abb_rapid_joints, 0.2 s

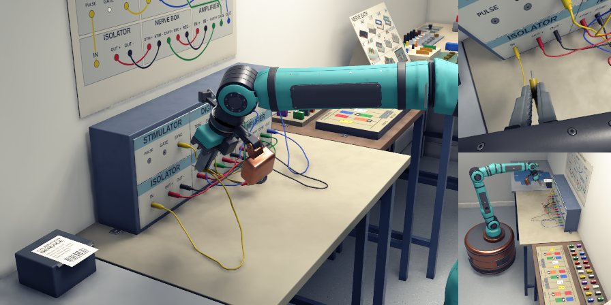R joints -31 -12 107 -16 59 -148, 574 254 184, 50 3 -87, 8 -100 1, 10. Camera -421 1144 760, 66 -65 -38, -70 -71 -2
MoveAbsJ [-31.4,-12.0,106.9,-15.5,59.1,-148.2], vmax, fine, tool0;
g_MoveTo 9.7;

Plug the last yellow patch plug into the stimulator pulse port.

MoveAbsJ [-30.0,-7.0,102.5,-10.6,56.0,-158.6], vmax, fine, tool0;
g_MoveTo 0.0;
